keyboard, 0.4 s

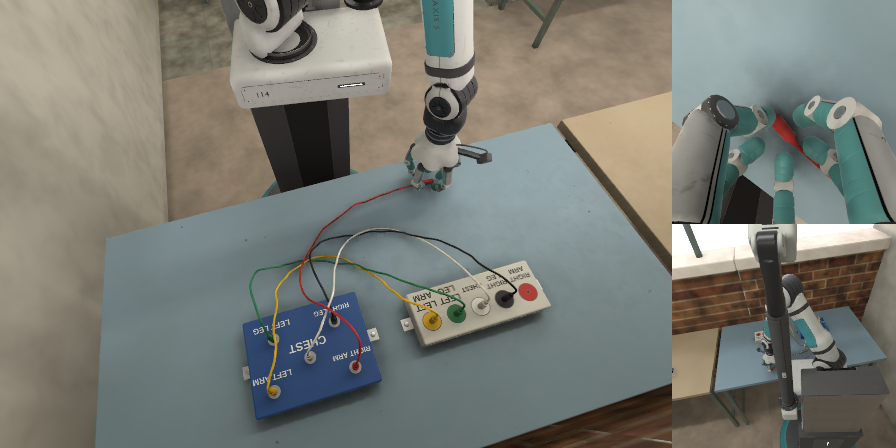R 188 673 469, 4 100 1, -98 4 -18, 35, tips 0 -26 147, 25 -8 147, 15 21 147, -15 21 147, -25 -8 146. Base. Camera 1522, -5 89 46, 100 5 0

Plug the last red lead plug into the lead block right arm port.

> a1 f13 w1
